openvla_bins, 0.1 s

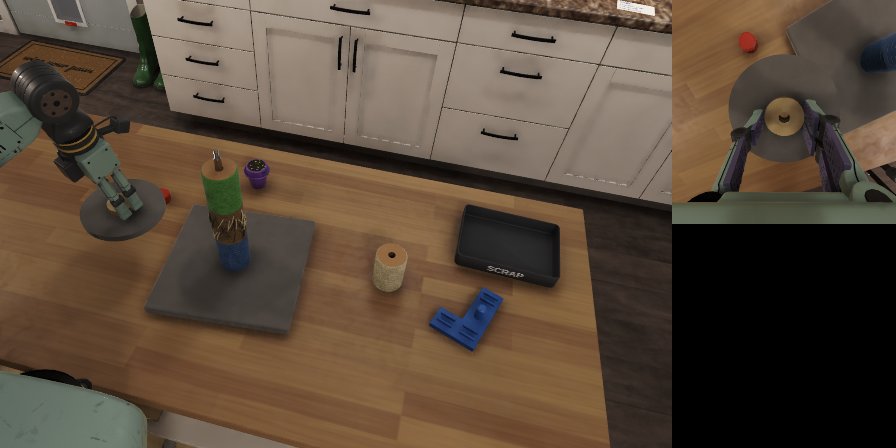R -397 -47 909, 6 57 82, 79 47 -39, 48. Base. Camera 806, 4 -67 -74

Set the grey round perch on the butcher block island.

121 140 140 128 125 125 88 128 128 128
